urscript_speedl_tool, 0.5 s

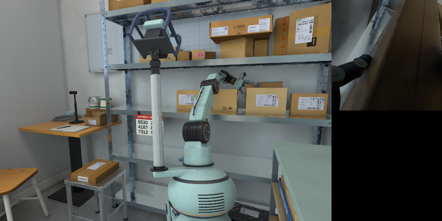R 662 94 1544, 83 46 -31, -39 10 -91, 87, tips 0 -31 151, 50 37 146, -50 35 147. Base. Camera 1169, 0 15 99, 100 2 0

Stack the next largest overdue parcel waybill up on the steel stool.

speedl(in_tool([0.035, -0.003, -0.070, 0.06, 0.29, 0.47]), a=5)
rq_move(126)
set_thumb([0.000, 0.000, 0.000])
set_index([0.004, -0.004, 0.000])
set_middle([-0.006, 0.000, 0.002])
set_base([0.000, 0.000, 0.000])
